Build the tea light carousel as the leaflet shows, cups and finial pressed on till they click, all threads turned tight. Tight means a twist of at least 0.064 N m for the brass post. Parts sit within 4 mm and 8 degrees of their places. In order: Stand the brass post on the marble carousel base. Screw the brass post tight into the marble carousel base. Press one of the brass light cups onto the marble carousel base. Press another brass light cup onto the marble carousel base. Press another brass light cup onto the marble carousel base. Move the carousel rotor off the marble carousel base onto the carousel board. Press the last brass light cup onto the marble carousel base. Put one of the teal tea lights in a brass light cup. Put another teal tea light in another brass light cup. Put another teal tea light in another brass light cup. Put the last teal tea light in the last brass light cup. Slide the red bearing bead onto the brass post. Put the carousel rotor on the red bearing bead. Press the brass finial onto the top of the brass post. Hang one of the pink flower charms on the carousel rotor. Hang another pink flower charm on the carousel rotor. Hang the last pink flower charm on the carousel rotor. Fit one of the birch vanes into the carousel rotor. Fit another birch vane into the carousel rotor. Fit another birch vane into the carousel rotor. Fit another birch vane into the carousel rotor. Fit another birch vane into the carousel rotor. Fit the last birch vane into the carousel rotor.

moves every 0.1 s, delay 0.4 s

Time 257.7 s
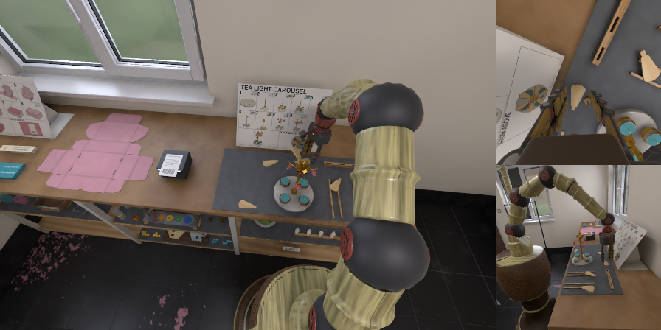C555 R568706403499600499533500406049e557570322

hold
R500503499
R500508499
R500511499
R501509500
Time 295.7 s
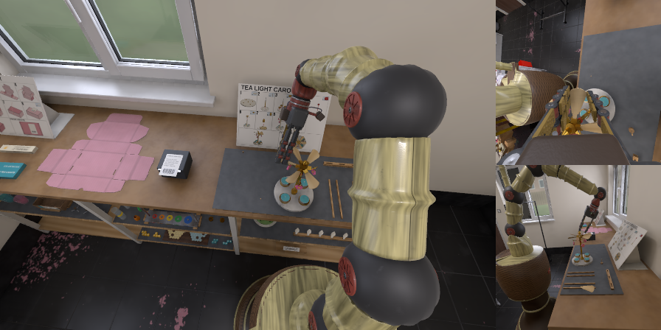C555 R527659367476586454494546589036e544552305

hold
hold
hold
R500499499
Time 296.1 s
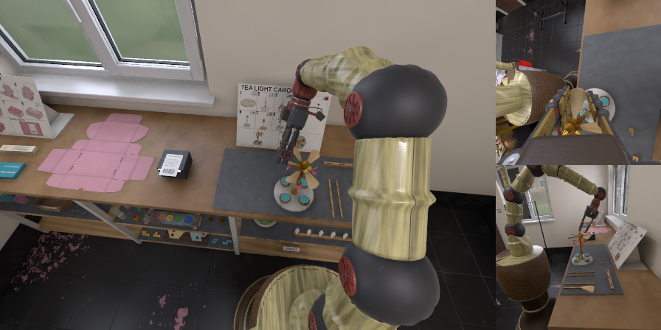C555 R527658367476586454494546589036e544552305

R499499499
hold
R499499497500499500500
R501500496
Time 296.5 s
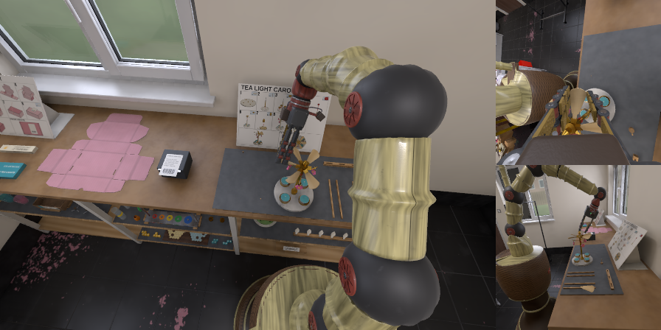C555 R527659367476586454494546589036e544552305

R504500497
R506499498
hold
hold
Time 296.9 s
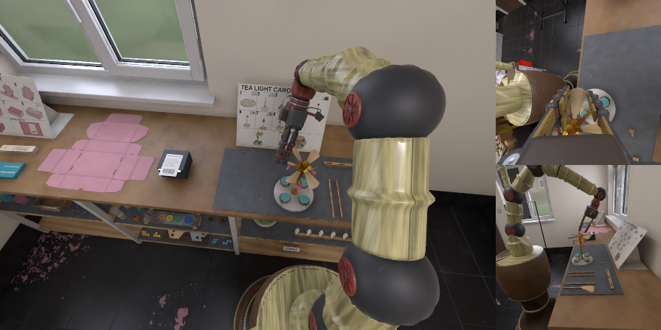C555 R526659367477586454493546588036e544552305

R501499499
R503499499
R505499498
R506499498
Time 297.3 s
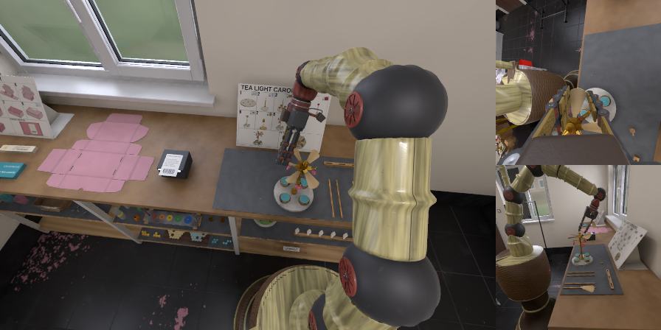C555 R527659366477586454493546588036e544552305

R506499497
R506499498
R505499498
hold
R501498499
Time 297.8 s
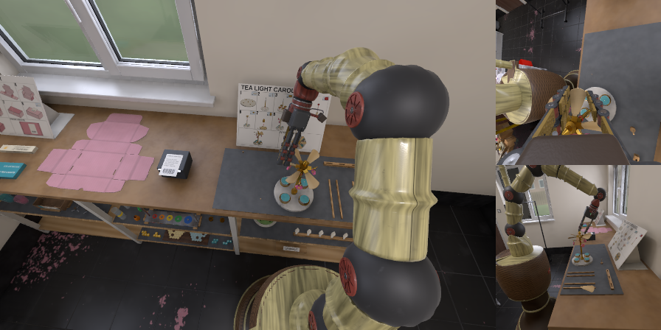C555 R528660366477586454493546588036e545552305

hold
hold
hold
hold
